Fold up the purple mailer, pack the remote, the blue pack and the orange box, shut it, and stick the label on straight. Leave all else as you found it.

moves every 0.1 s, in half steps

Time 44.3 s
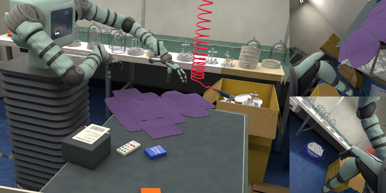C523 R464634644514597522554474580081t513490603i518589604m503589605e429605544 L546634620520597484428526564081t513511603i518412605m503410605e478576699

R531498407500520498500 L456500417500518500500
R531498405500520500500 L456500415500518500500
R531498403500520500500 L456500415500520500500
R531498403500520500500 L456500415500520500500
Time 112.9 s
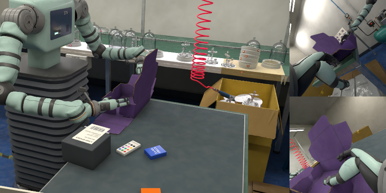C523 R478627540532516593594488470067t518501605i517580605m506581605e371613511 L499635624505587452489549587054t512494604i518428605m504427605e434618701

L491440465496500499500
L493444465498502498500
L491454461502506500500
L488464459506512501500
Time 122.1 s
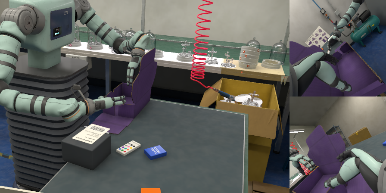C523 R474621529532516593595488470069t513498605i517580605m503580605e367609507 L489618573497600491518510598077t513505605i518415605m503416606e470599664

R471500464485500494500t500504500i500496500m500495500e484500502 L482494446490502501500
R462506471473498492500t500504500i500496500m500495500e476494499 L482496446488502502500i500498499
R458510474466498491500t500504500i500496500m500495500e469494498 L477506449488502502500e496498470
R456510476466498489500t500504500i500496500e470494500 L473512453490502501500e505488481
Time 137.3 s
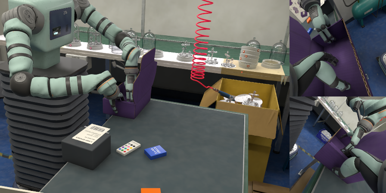C523 R477639536505600507542492590011t513535602i518557604m504559602e397598500 L487638571494595532483468593066t513499605i518418604m503423606e475589650

Li501497500
Li501498500
Li501499500
Li501500501
R501508508t503524488i499491498m500499501 Li501501501
R503504508496500503500t503519491i499494499m500501501 Lm500497500
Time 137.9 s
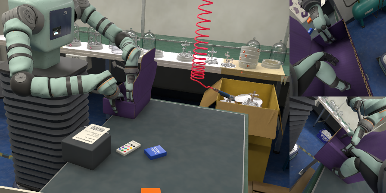C523 R477639537504600507543492590012t513534603i518557604m504560603e397598500 L487638570494595531483468593066t513499605i518419605m503421605e475589651

R503500510495500505500t502516493i499496500m500502501 Li500502500
R504498512494500503500t502514494i500498500
R504496512t503523488i500491498m500498500 Li500502500m501498500
Rt505530482i499486496m500495499 Li500503501
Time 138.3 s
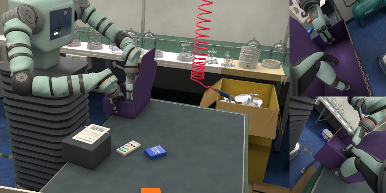C523 R477639537503600504543495590012t513533603i518556604m504560603e398597500 L487638570494595531483468593066t513499605i518420605m503422605e475589651

R501496508506500497500t505531482m500495499 Lm501498500
R501496506513500494500t505534480i499484494m500493498 Li500504501
R501496504517500492500i500483494 Li500503500
R501494504519500491500t504529482i500484494m500494498e488520512
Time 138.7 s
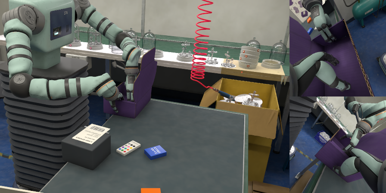C523 R477639537507599514542484589004t513539602i517554604m504557603e395599501 L487638570494595532483468593063t513499605i517424605m504422605e475589651

R500492502519500491500m500493498
R500492502519500491500t504528483
R500492500519500489500i500482493 Li501499500
R500492500519500489500
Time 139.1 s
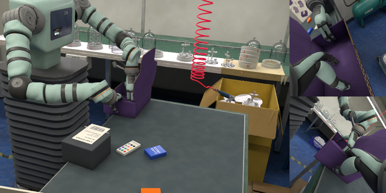C523 R477639537513596527541470586005t513538603i518554604m504556604e392603503 L487638570494595532483468593064t513499605i518423605m504422605e475589651

R500492498517500492500t505530481i499483493
Ri498485494m500495498 Lm499498501
Li501499501
R500492498
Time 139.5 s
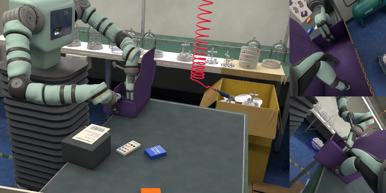C523 R477639537514595529540468586005t513537603i517554603m504556604e392603504 L487638571494595532483468593064t513499605i518423606m504422605e475589650

hold
Lm499499501
hold
R500494498504500499500
R500496500492500503500
R500498502485498506500
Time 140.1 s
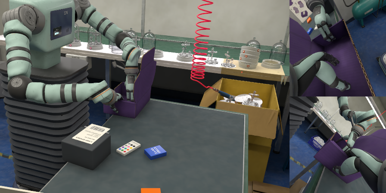C523 R477639537512596524541473587004t513539603i517554603m504557604e392602503 L487638570494595532483468593064t513499605i518424606m504422605e475589650

R503500504483498508500 Li500498499
R503504506481500511500 Li501497499
R503506508479500511500t504527482i500482493m500492497
R503508506483500508500
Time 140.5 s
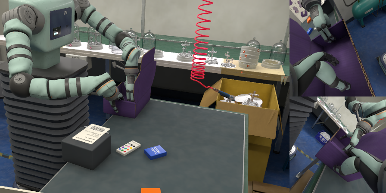C523 R477639537505599509542489590004t513540602i517555604m504558604e396598501 L487638570494595532483467593063t513499605i517424605m503423605e475589650

R503508504491500505500 Li501496500
R503508504
Lm500498501
hold
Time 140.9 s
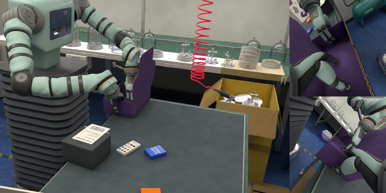C523 R477639537503600506542493591004t513540602i517555603m504557603e397598500 L487638570494595532483467593064t513499605i518423605m503422605e475589650

Li501496499
Li501495499
Rt502515492i500491497m500496499
Rt499500500i500499500m500499500
Rt500499500i500501500m500501500
Rt500499500i500502500m500502500
Rt500499499i500503500m500503500 Li501495500
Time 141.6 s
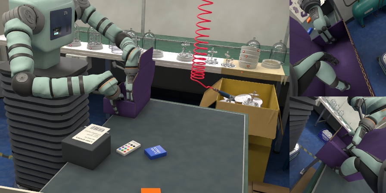C523 R477640537503600506542494591008t512536603i517556603m504558603e397598501 L487638570494595532483467593064t513499605i518423605m504423605e475589650

Rt500499499i500503500m500503500 Lm500498502
R498498502498500500500t500487500i500508501m500508501 Li501494500
Rt501479501
Rt501483501i500505501m500504501
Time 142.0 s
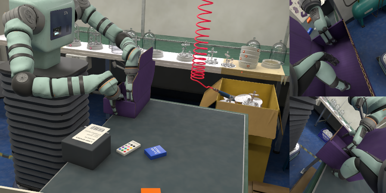C523 R477640537503600505542494591026t512526603i517563604m504565604e397598501 L487638570494595532483468593064t513499605i518423606m504422605e475589650

Rt500491501i501501501m500500501 Li501494499m499498501
Ri501498501m500497501
Ri500497501m500496501 Li501493499
Ri500497500m500496500
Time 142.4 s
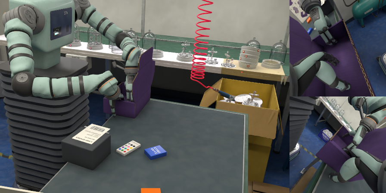C523 R477640537503600505542494591034t513517604i518563606m504564605e397598501 L487638570494595532483468593064t513499605i518422605m503423605e475589650

hold
hold
Li500496500
R501474504498502500500
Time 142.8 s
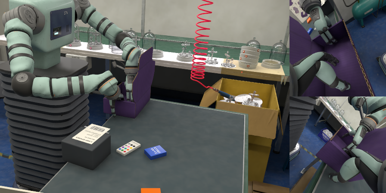C523 R477640537503600505542495590032t512517604i518561605m504562605e397598501 L487638570494595532483468593065t513499605i518421606m503423606e475589650

R499430508496506503500
R496416501494508503500 Li500497499m500497500
R492432483494510503500
R491462479496508503500
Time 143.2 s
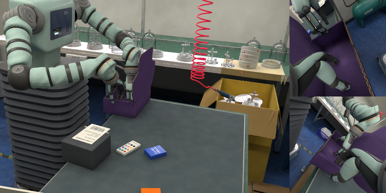C523 R476625535501600500548499588033t512517604i518561605m504563605e397590495 L487638570494595532483468593065t513499605i518421605m503422605e475589650

R494496489 Li499498499
R497518496
R499528496 Li499499500
R499530494m499496501
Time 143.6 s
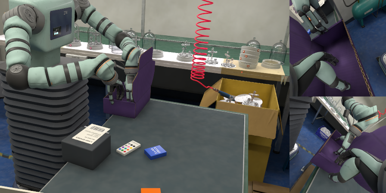C523 R476626535503600501549498587033t512517604i518561605m504564603e396590495 L487638571494595532483468593066t513499605i518419604m503421605e475589650

R497526494m499496502 Li499501501m501499501
R499508494 Li499502501
R499476494m500496503e507486495 Li499503501m501500501
R499462496m500495502e509480493
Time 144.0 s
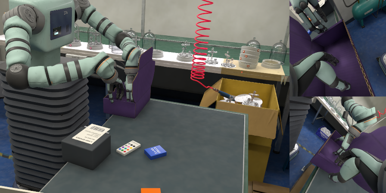C523 R475622534502600500549499587032t512517604i518562605m503561606e396589494 L487638570494595531483468593064t513499605i518422605m503423606e475589650

R500468500498500502500m500496500e509484495 Li499502500
R501484504m500501499
hold
hold
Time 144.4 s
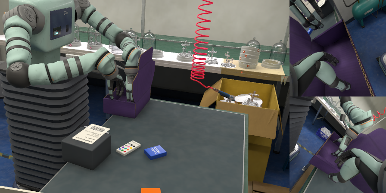C523 R476620534501600500549500587032t512517604i518561605m503561605e397587493 L487638570494595532483468593064t513499605i518422605m503423605e475589650

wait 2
Lm501497500
hold
R499500504
Li499502501
R500498502
hold
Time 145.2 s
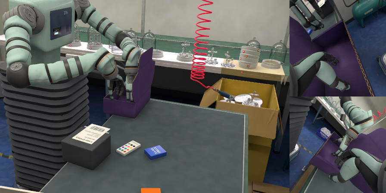C523 R475620534501600500549500587032t512517604i518561605m503561605e397587493 L487638570494595532483468593065t513499605i518422605m504422605e474589650

hold
R497490496511510505500t500494500i500506500m500506500
R496482488521520507500t500489500i500512500m500512500 Li499503500
R496482484525524507500t500484500i500516500m500516500
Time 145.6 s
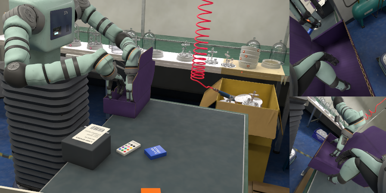C523 R475618533498599511557493582047t512510604i518570605m503569605e395586493 L487638570493595531483468593065t513499605i518422605m504422605e474589650

R494482487527524508500t500485500i500515500m500515500 Lm499498501
R494482487525522509500i500509500
R494484487525522509500
R496484484525524507500
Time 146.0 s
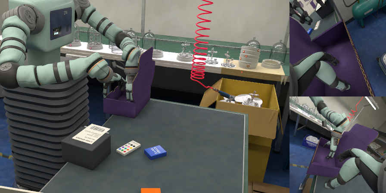C523 R473614530495595531572482567072t512497604i518582606m503581605e390587491 L487638570494595532483468593064t513499605i517422605m504423605e474589650

R498484484525524507500
R502484484525522509500
R507484481525522509500
R513488480525524509500
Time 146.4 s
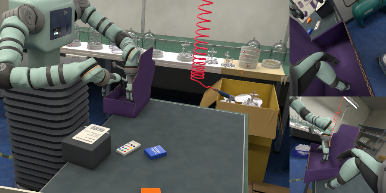C523 R474611526497587550583475549072t512497604i518582605m503582605e386587491 L487638570494595532483468593064t513499605i517422605m504423605e474589650

R518492481525524509500 Li500503501
R520494483525522507500
R520496485525524507500
R518498485523524509500
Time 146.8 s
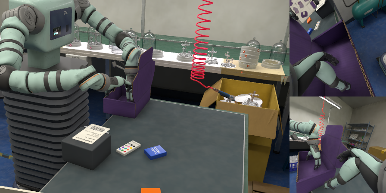C523 R479610522502575566592473528072t512497604i518582605m503582605e386590492 L487638570494595531483468593064t513499605i517422606m504422605e474589650

R518500485523522507500
R518502485525524507500
R518502485525524509500
R518500485525524509500m501500500
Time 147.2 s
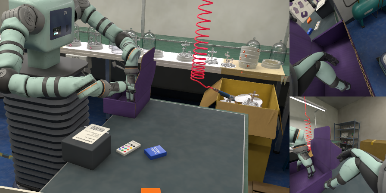C523 R483610519511561578597476506072t512497604i518582605m503581605e385592494 L487638570494595531483468593064t513499605i517422606m504422605e474589650

R516502488525524507500m501501500 Lm499497500
R514504488525524507500 Li501503500
R514504486525524509500
R514504488525522509500
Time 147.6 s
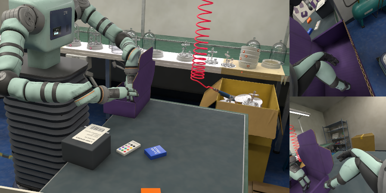C523 R487611515522546586597483484072t512497604i518581606m504582605e384596496 L487638570494595532483468593064t513499605i518422605m504422605e474589650

R514504488523522507500m499500500
R512504488523524507500
R513504490525524507500
R513506490525524509500
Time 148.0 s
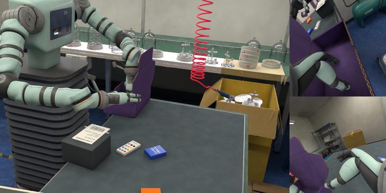C523 R490612512536530588593494464072t512497604i518581606m503582605e382598498 L487638570494595532483468593064t513499605i518422605m503422605e475589650

R517506490523522507500
R548502485518514501500
R579498487512506498500 Lm499498501
R574498522508500497500
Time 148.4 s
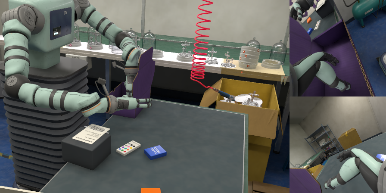C523 R503612510543519588590500456072t512497604i518581606m503582605e391600501 L487638570494595532483468593064t513499605i518422605m503422605e474589650

R546498554508500497500
R499498549506496497500
R462496530504492497500 Li500503501
R451500525504490497500
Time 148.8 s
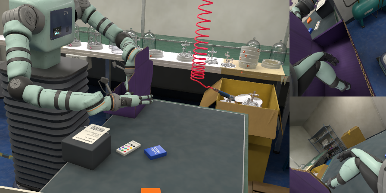C523 R501612519540514591592500460070t512499605i518581606m503582605e392603504 L487638570494595532483468593064t513499605i518422605m503422605e474589650

R456504532504488497500
R468504545504486497500t501497500 Li500503500
R479500553504488499500
R498494559502488500500t502495499
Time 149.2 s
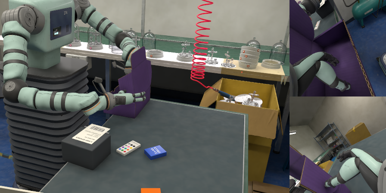C523 R494613528531512594595500468069t511500605i518581606m503582605e386606505 L487638570494595532483468593063t513499605i518423605m503423605e475589650

R514490559502488498500t502499499i500498500m500497500
R523488547t501502500m500498500e527500504 Lm500497501
R525490535t501514501i500491501m500494500
R526494525t502527499i499482500m500490499
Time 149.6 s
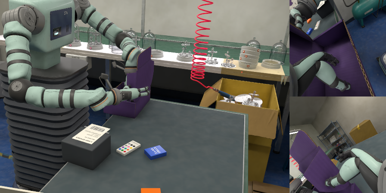C523 R499612537527510596596500473059t512505605i518575606m503577605e391607507 L487638570494595532483468593064t513499605i518423605m503423605e475589650

R523496521t502530497i499480499m500489499 Lm500496501
R520496515t501517498i500491499m500495500
R517496510t498489500i501506500
R513496506t499481500i501510500 Li500501501m500497501
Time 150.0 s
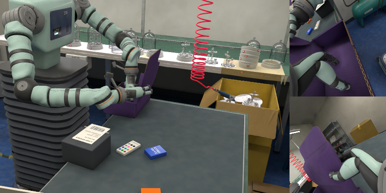C523 R503611540527510596596500473040t513516605i518566606m503570605e395607508 L487638570494595532483468593063t513499605i518425605m504422605e475589650

R509498507t499481500
Rt500488499 Li500499500
R498498502 Li500498500
R477498493t500499499
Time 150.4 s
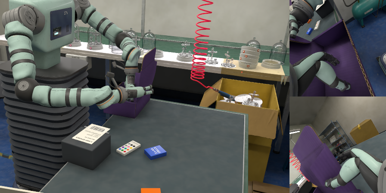C523 R503611540527511596596500473058t512500604i518571605m503570605e396606508 L487638570494595532483468593063t513499605i518425606m504422605e475589650

R453500480t500502500 Li500497500
R445494453t500504500 Lm499498501
R447488427t500505500 Li499497499
R452488418t500505501 Li500496499
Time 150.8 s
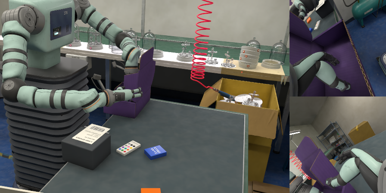C523 R491610527528511595596500472054t512504604i518571605m503570605e386605504 L487638570494595532483468593063t513499605i517425606m503422605e475589650

R457490425t500504501 Li500496499
R474492455t500503501
R489494481 Li500495500m500498502
Li500494500
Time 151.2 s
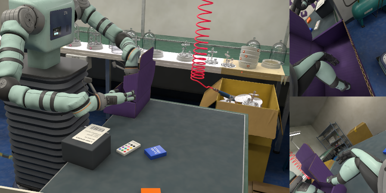C523 R486609518528511596596500472050t513508605i518571605m503570605e381603501 L487638570494595532483467593063t513499605i518425606m503422605e475589650

Li500494499m500499502
hold
R500498502 Li500494499
L499504506
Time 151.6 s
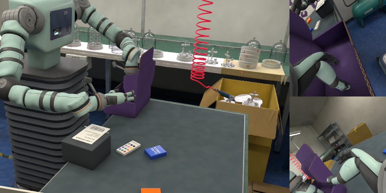C523 R486609518527511596596500472050t513508605i518571605m503570605e381603501 L487638570494595532483467593065t513499605i518422605m504422605e475589650

L499468508
R496496503498498500500 L501430508502498502500t500504499i500493499m500496501
R473498508488490500500 L497424506493490507500i500498500
R450500515476482499500 L495440509484482512500t500503500i500501501m500498499
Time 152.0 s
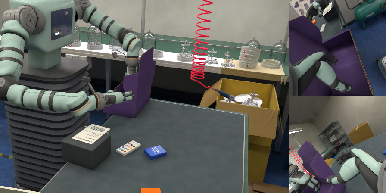C523 R482610519523517596597498477050t513508605i518571605m503570605e379602500 L487626571489595528479470593073t513502604i518416605m503418606e478584652

R442502516469480498500e468470476 L496450513478478515500i500503501m500500499
R444502516467478498500e470466476 L496456515478478515500
R444502516468478500500 L499458518478478515500
R444502516470478500500 L503462524478476515500
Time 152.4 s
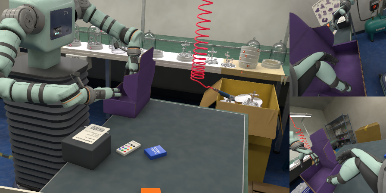C523 R469612521508540591600494494050t513508605i518571605m503570605e371596495 L486616574475596508465483592072t513503605i518418605m503419606e479585662

R446502520470478500500 L508468531478476513500e491524554
R451500525470478500500 L511476539476478513500
R463498537469478498500 L514484544478478515500
R477498550467478498500 L517490546478478515500
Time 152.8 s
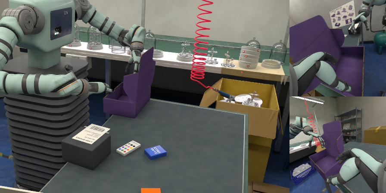C523 R459613528494560580599493512050t513508605i518571605m503570605e366589492 L489612581465593486451494587072t513503605i518418605m503419606e476590675

R496496555468478500500 L521496548478478515500
R512494557470478500500 L521498548478476515500
R520492558470478500500 L520500546478476515500
R524494557469478498500 L518502546478478513500
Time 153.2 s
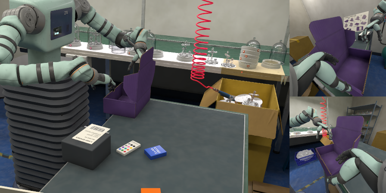C523 R462613539482578561595498530050t513508605i518571605m503570605e375584488 L493612591460584464436502577072t513503605i518418605m503418606e470597688

R528496555469478498500 L519502548478478513500
R532498554469480498500 L519500548476478515500e455532541
R537502549469480498500 L522502543476478515500
R541506545469478498500 L526502541478476513500
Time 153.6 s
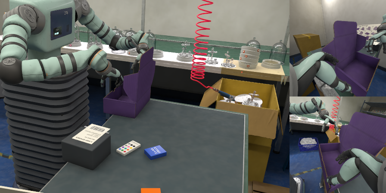C523 R469614550475589537589506545050t513508605i518571605m503570605e392582489 L498612600459571442423507563072t513503605i518418605m503418606e460603698

R544514538467480498500 L531502534478476515500
R541522537467480498500 L534502526478478515500
R534530530469480498500 L537500517478478513500
R525540521469480498500 L538500509478476513500
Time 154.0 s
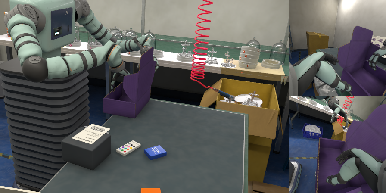C523 R478621556472595510581518556050t513508605i518571605m503570605e410582496 L507612605464555425412508548072t513503605i518418605m503418606e453608701

R514548514469478498500 L536502501478476513500
R505552509469478498500e533518532 L534500497478476513500
R503552506469480498500e526520531 L532500496478476513500
R501550504471482498500 L532502496478476515500
